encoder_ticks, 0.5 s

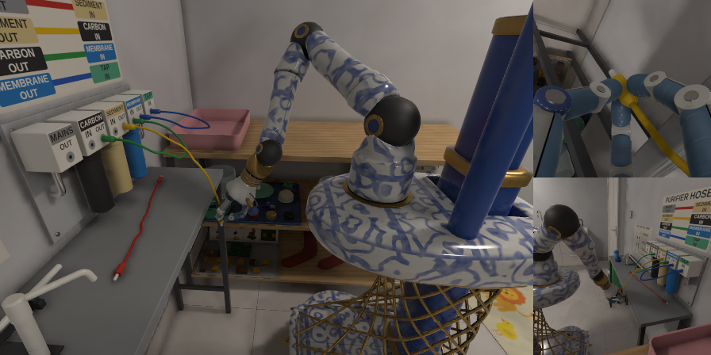R joints 59 59 42 138 21 -36 -62, 467 -80 731, 54 3 -84, 84 -2 54, 8, tips 0 -9 145, 12 6 146, -12 6 146. Torso joints 496. Base. Camera 297 602 1226, 5 -89 -46, -100 -6 1
2723,2715,2527,3614,2286,1635,1345,8,0,-9,145,12,6,146,-12,6,146,496,0,0,2048

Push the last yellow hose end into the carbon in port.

2783,2642,2615,3650,2363,1689,1437,0,0,0,140,-3,-1,138,4,-2,136,496,0,0,2048
